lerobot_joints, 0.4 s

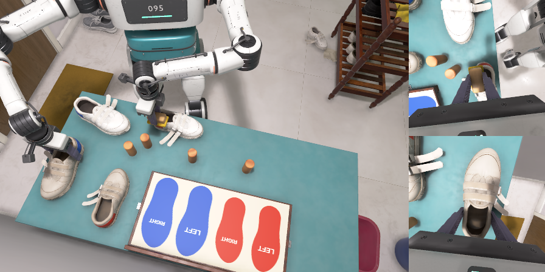R joints 89 60 -97 87 -90 82 -134, 495 -380 40, 0 0 -100, -32 -95 0, 76. L joints 95 6 -94 93 95 -86 -25, 399 -44 96, 0 -1 -100, -94 35 0, 33. Torso joints 302. Base. Camera 875 59 961, -40 7 -91, 11 99 3
{"right_j1.pos": 88.6, "right_j2.pos": 59.6, "right_j3.pos": -96.8, "right_j4.pos": 87.0, "right_j5.pos": -90.2, "right_j6.pos": 82.3, "right_j7.pos": -133.7, "right_grip.pos": 59, "left_j1.pos": 94.8, "left_j2.pos": 6.5, "left_j3.pos": -93.9, "left_j4.pos": 92.6, "left_j5.pos": 95.0, "left_j6.pos": -85.9, "left_j7.pos": -24.7, "left_grip.pos": 26, "t1.pos": 302.3, "forward.pos": 0.0, "left.pos": 0.0, "turn_left.pos": 0.0}

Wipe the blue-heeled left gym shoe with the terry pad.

{"right_j1.pos": 93.8, "right_j2.pos": 60.2, "right_j3.pos": -93.9, "right_j4.pos": 88.3, "right_j5.pos": -88.2, "right_j6.pos": 89.6, "right_j7.pos": -133.2, "right_grip.pos": 52, "left_j1.pos": 98.8, "left_j2.pos": 7.3, "left_j3.pos": -89.7, "left_j4.pos": 92.3, "left_j5.pos": 99.0, "left_j6.pos": -91.0, "left_j7.pos": -25.7, "left_grip.pos": 0, "t1.pos": 302.3, "forward.pos": 0.0, "left.pos": 0.0, "turn_left.pos": 0.0}
